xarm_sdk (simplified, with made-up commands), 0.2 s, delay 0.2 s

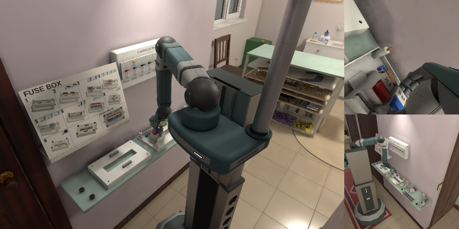R -66 -467 81, -35 -2 -94, 21 -98 -6, 39, tips 16 19 124, 21 73 126, 5 73 125. Base. Camera 543 464 936, -51 -66 -56, -80 60 3
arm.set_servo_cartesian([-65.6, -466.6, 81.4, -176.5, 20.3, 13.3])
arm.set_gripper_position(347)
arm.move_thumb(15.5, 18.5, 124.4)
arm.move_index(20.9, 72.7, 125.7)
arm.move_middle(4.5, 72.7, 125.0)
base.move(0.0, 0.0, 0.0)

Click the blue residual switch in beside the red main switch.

arm.set_servo_cartesian([-64.1, -466.3, 68.6, -176.5, 20.3, 13.3])
arm.set_gripper_position(218)
arm.move_thumb(17.2, 46.4, 117.4)
arm.move_index(20.9, 53.9, 120.5)
arm.move_middle(4.8, 63.2, 122.2)
